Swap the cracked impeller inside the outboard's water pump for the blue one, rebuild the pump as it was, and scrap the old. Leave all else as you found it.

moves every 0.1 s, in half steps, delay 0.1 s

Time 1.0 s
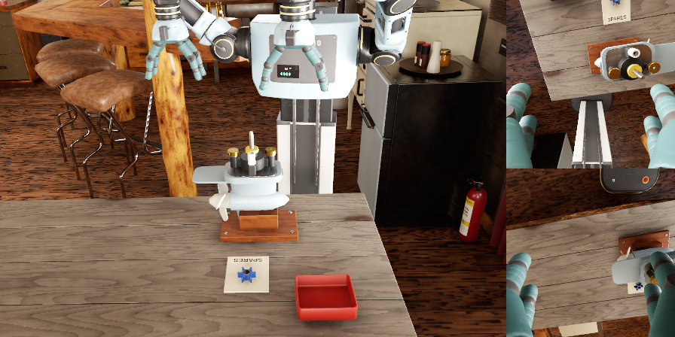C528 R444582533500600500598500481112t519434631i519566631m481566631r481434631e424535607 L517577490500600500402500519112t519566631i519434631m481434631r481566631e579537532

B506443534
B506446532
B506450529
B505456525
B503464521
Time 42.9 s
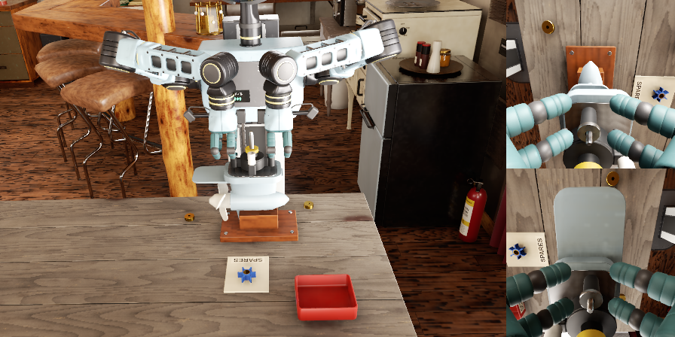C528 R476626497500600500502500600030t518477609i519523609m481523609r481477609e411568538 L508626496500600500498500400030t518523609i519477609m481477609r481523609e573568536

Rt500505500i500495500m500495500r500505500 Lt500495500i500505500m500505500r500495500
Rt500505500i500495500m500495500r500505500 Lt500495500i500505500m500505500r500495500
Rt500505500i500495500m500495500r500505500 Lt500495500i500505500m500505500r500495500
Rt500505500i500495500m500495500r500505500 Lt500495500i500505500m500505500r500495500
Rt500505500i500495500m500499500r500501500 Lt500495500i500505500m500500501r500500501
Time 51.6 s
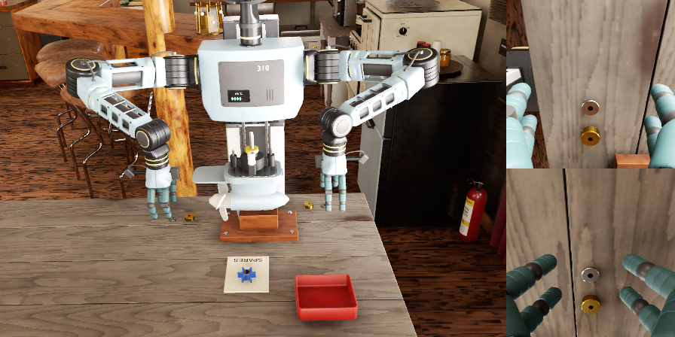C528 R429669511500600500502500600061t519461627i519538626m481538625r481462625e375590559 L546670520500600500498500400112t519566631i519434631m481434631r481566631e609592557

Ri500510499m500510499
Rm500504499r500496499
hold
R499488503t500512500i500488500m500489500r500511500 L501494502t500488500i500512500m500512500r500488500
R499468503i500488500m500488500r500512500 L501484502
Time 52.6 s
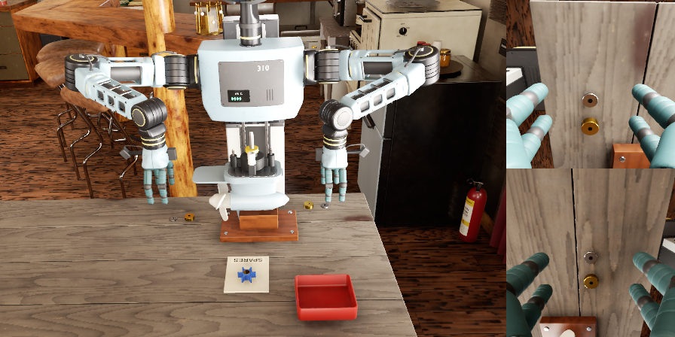C528 R429655511500600500502500600081t519452631i519549631m481549631r481451631e374587562 L546665520500600500498500400081t519548631i519451631m481450631r481549631e610591558

R501360502t500504500i500493500m500493500r500507500 L497438499t500489500i500512500m500511500r500488500
R503360503t500519497i500472495m500472495r500528495 L497438497t500495500i500505500m500510500r500495500
R505360502t500505500i500492500m500492500r500507500 L498436495t500496500i500505500m500505500r500495500e496474502
R517366499t500519496i500473493m500472493r500528493 L496434491t500497500i500504500m500503500r500496500
R535374495t500493501i500511501m500510501r500490501 L493434490t500489498i500517497m500515497r500483497
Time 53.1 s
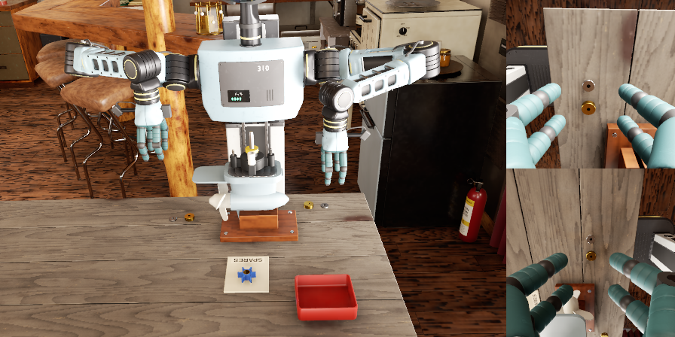C528 R430626511500600499502501600039t519471630i519526630m481526630r481474630e375579564 L546652520500600500498500400055t519535631i519463631m481465631r481536631e610587560

R560390488 L492434486t500496499i500506499m500507499r500494499
R588412482e569436449 L491436484t500503500i500498500m500499500r500502500
R610440477i500508501e583440441 L489436481t500506501
R626466474e593448439 L489436481i500495501r500505501
R633486473 L489436481
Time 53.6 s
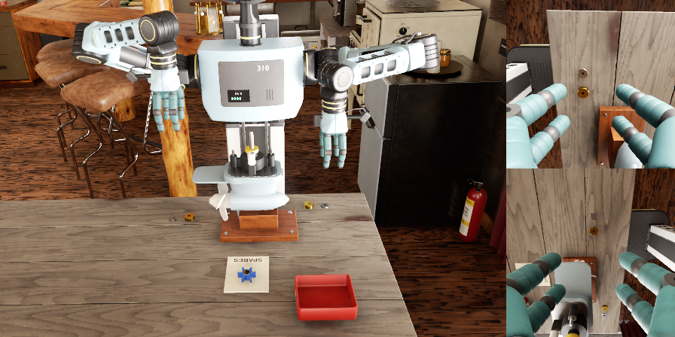C528 R443604508500600500502500600055t519464631i519535631m481535631r481465631e387566556 L544638516500600500498500400047t519532631i519469631m481470631r481531631e608582558

R636496472 L487436482
R636500472 L487436482m500499500
R636500470 L487436480
R632502472 L487438480
R622504474 L487438482e475470487
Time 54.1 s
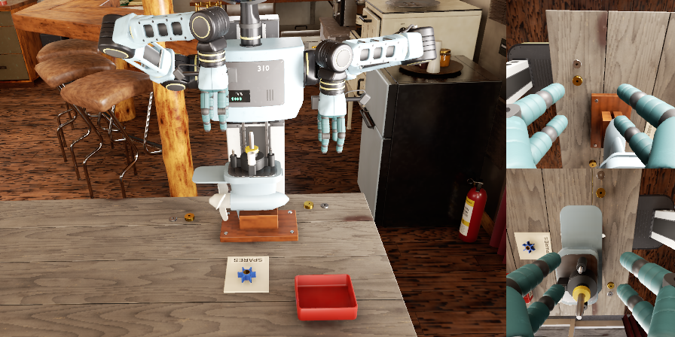C528 R474602501499600501502499600056t519464631i519536631m481536631r481464631e409560543 L541623511500600500498500400050t519533631i519467631m481467631r481533631e604576555

R598514480 L487438482e475470489
R569530487 L487438482e475470489
R539554494 L486440482
R514578498 L486442482
R503590501 L486448484
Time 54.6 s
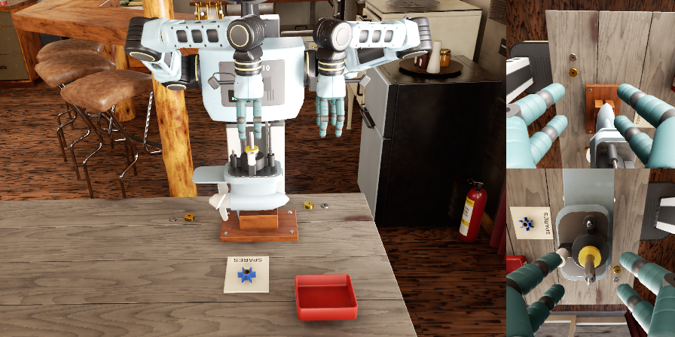C528 R492608497499600500502500600056t519464631i519536631m481536631r481464631e427561538 L539610507500600500498500400050t519533631i519467631m481467631r481533631e599570553

R498588501 L490456487
R499578503 L494466492
R499564503e496518491 L495472494
R499546503 L494478496
R497526503
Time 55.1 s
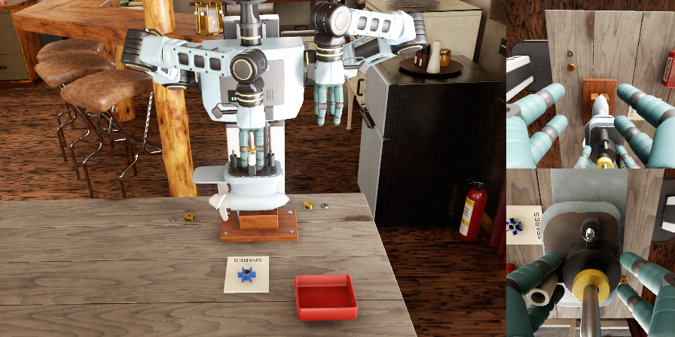C528 R492625497500600500502500600056t519464631i519536631m481536631r481464631e425567534 L537602504500600500498500400050t519533631i519467631m481467631r481533631e595567551

hold
hold
hold
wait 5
Rt500511500i500489500m500490500r500510500
Rt500504500i500493500m500494500r500506500
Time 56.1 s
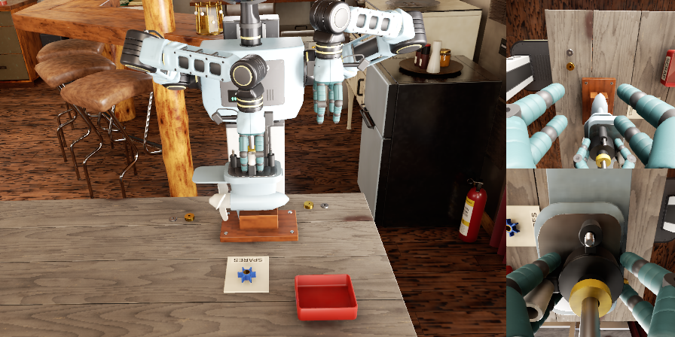C528 R492627497500600500502500600056t519464631i519536631m481536631r481464631e425567534 L537601503500600500498500400050t519533631i519467631m481467631r481533631e594566550

Rt500503500i500496500m500496500r500504500
Ri500501500m500501500r500501500
Rt500508499i500491499m500491499r500509499
Rt500514497i500481495m500482496r500518496
Rt500517495i500474492m500475493r500524493
hold
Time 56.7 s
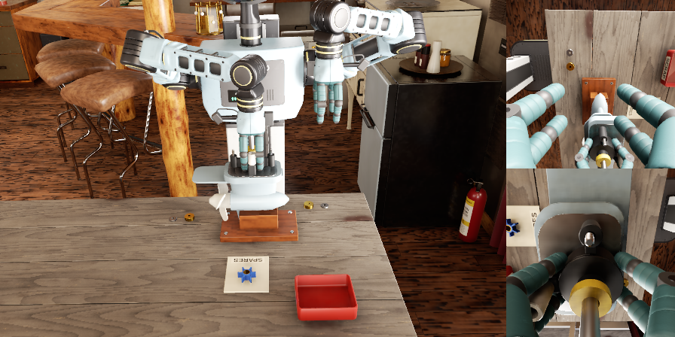C528 R492627497500600500502500600043t519471631i519530631m481530631r481471631e425567534 L537601503500600500498500400050t519533631i519467631m481467631r481533631e594566550

R496498502i500476493
hold
hold
hold
L497498503
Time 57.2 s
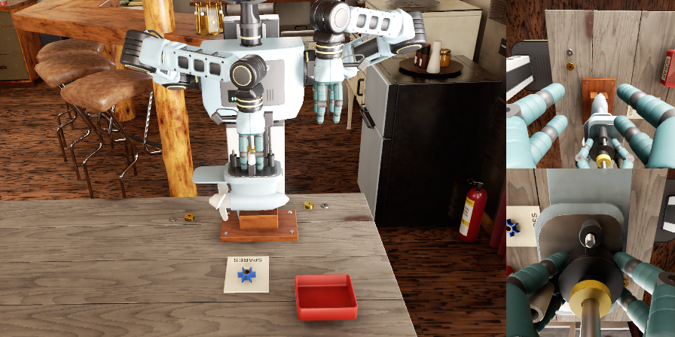C528 R492627497500600500502500600041t519472630i519529631m481529631r481472631e425567534 L537601503500600500498500400050t519533631i519467631m481467631r481533631e594566550

hold
R499492503
R499480503
R499468503
R499460503
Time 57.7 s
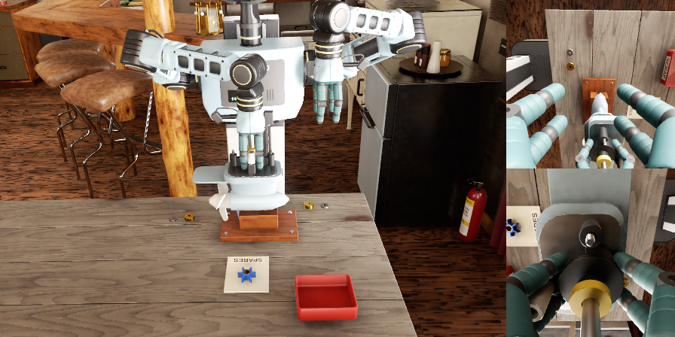C528 R492626497500600500502500600041t519472630i519529631m481529631r481472631e425567534 L537601503500600500498500400050t519533631i519467631m481467631r481533631e594566550

R499456503
R499454503
R499452503
R499450503
R499448503
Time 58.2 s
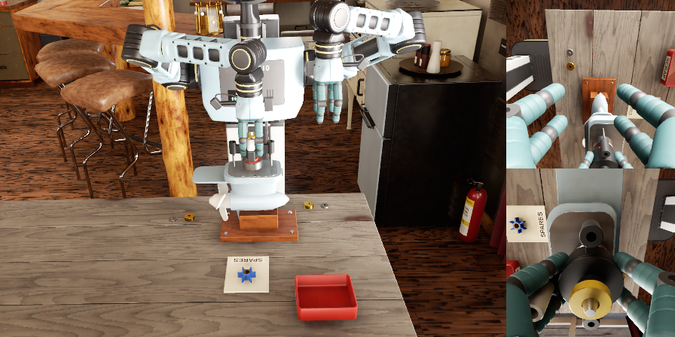C528 R492617497500600500502500600041t519472630i519529631m481529631r481472631e426564536 L537601503500600500498500400050t519533631i519467631m481467631r481533631e594566550

R497448503
R497448503
R499446503
R497448503
R495450502
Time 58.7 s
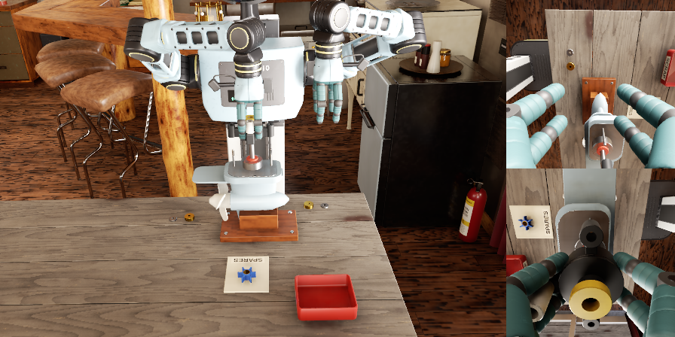C528 R492606497500600500502500600041t519472630i519529631m481529631r481472631e427561538 L537601503500600500498500400050t519533631i519467631m481467631r481533631e594566550

R488458503
R476468504t499514497
R459480505
R440490507
R423496508 L487500501
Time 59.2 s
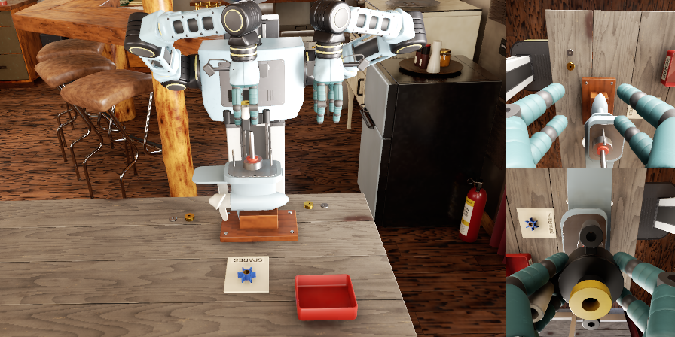C528 R489598497500600500502500600041t519472631i519529631m481529631r481472631e426559539 L537601503500600500498500400050t519533631i519467631m481467631r481533631e594566550

R410498510 L467500500
R401498509e424502525 L441500496
R399500510 L418500493
R399500510 L404502491
R399498510 L398502489
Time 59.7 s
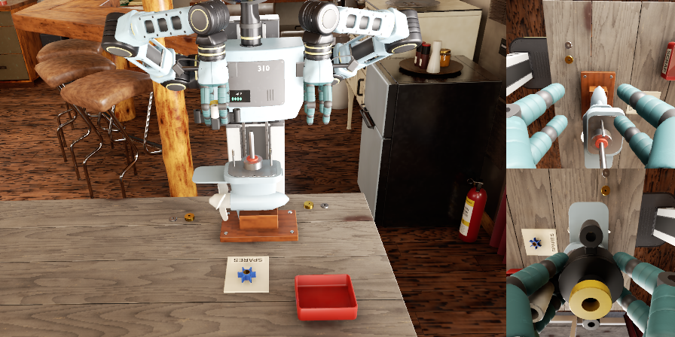C528 R470598498500600500502500600041t519472631i519529631m481529631r481472631e410559544 L529601502500600500498500400050t519533631i519467631m481467631r481533631e588564547

R399498510 L397502489e416482465
R401498509 L397502489e414484470
R406498509 L397502491
R412498509 L399502490
R424498508 L408502491
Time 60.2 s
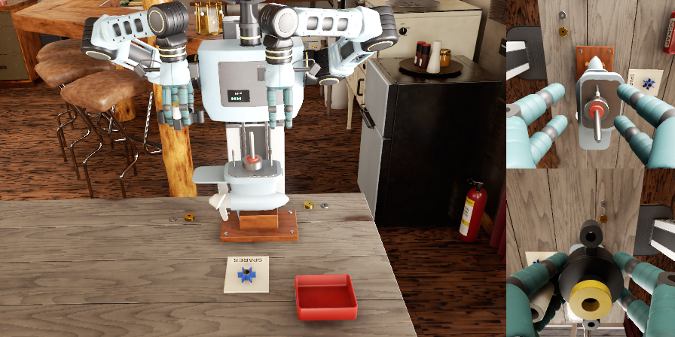C528 R451598499501600500502500600041t519472631i519529631m481529631r481472631e395563551 L509601499501600500498500400050t519533631i519467631m481467631r481533631e570561539

R442500506 L422502491
R463500506 L446502496
R483498506 L473500499
hold
hold
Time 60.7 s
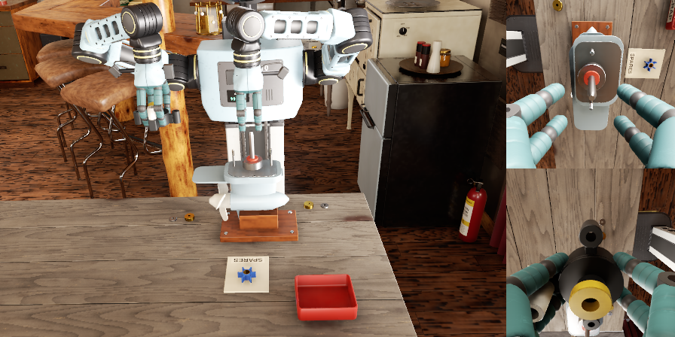C528 R436598500500600500502500600041t519472631i519529631m481529631r481472631e388566555 L491602497501600500498500400050t519533631i519467631m481467631r481533631e556561536

hold
hold
hold
hold
R505498502
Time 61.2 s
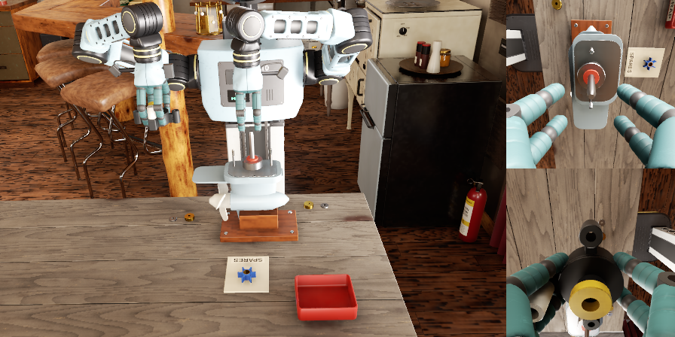C528 R436598500500600500502500600041t519472631i519529631m481529631r481472631e388566555 L491602497500600500498500400050t519533631i519467631m481467631r481533631e556561536

L505498502
hold
hold
R503498503 L503500503
hold
hold
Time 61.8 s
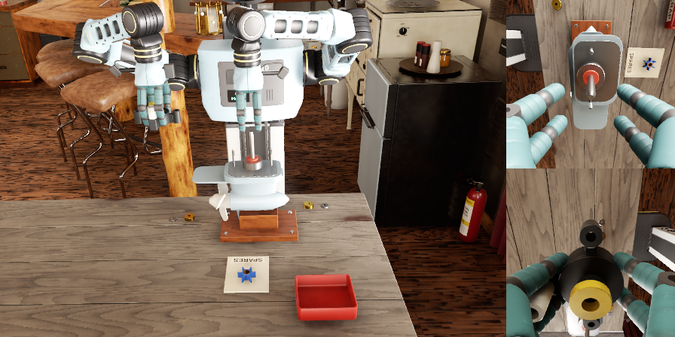C528 R437598500500600500502500600041t519472631i519529631m481529631r481472631e388566555 L492602497500600500498500400050t519533631i519467631m481467631r481533631e556561536

L503520503
L502542504501500502500
L501566502
L503580501
L503590503
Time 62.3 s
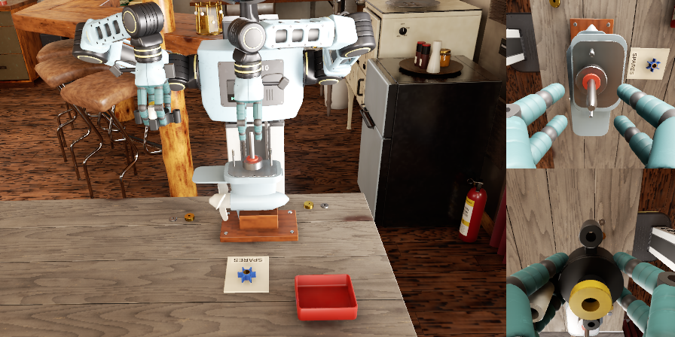C528 R437598500500600500502500600041t519472631i519529631m481529631r481472631e388566555 L492609497500600500498500400050t519533631i519467631m481467631r481533631e558563535

L503590503
L502580504
L502564504
L502540504
hold
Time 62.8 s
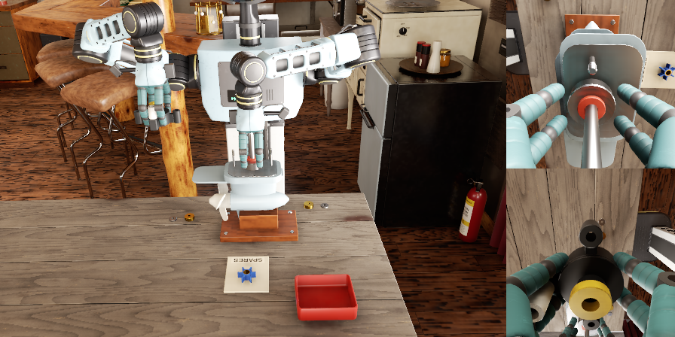C528 R437598500500600500502500600041t519472631i519529631m481529631r481472631e388566555 L492627497500600500498500400050t519533631i519467631m481467631r481533631e560569532

hold
hold
hold
Lt500489500i500511500m500511500r500489500
Lt500497500i500505500m500505500r500495500
Lt500497500i500504500
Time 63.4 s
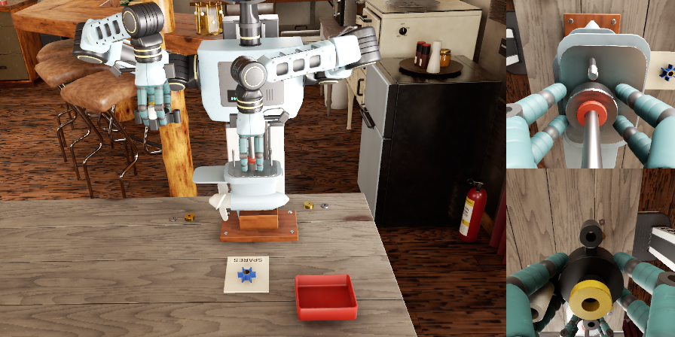C528 R437598500500600500502500600041t519472631i519529631m481529631r481472631e388566555 L492628497500600500498500400041t519528631i519471631m481472631r481529631e560570532

Lt500495500i500506500m500505500r500495500
Lt500495500
Lt500495500m500505500r500495500
Lt500497499i500505498m500504499r500495499
Lt500493498i500512497m500511497r500489497
Lt500489496i500518494m500517494r500483494
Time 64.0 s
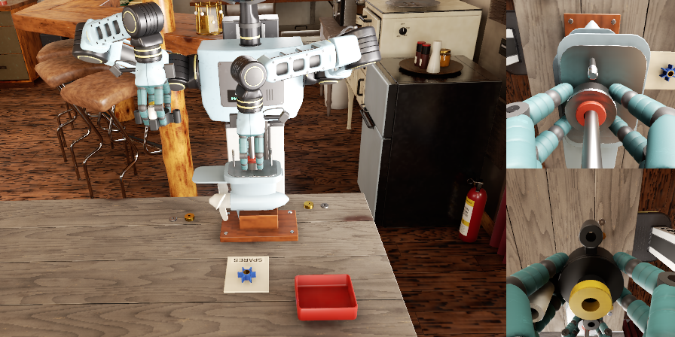C528 R437598500500600500502500600041t519472631i519529631m481529631r481472631e388566555 L492628497500600500498500400033t519525631i519475632m481475631r481525632e560570532

Lt500490497
hold
Lm500515495
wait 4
L501494502
L501486502
L503476503
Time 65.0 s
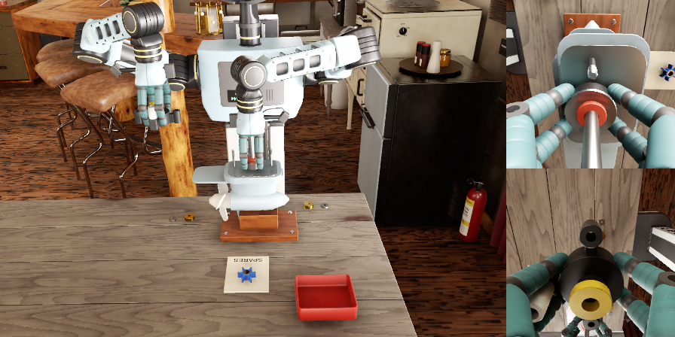C528 R437598500500600500502500600041t519472631i519529631m481529631r481472631e388566555 L492628497500600500498500400031t519523630i519477631m481477631r481523631e560570532

L503468503
L503466503
L501468502
L501476502
hold
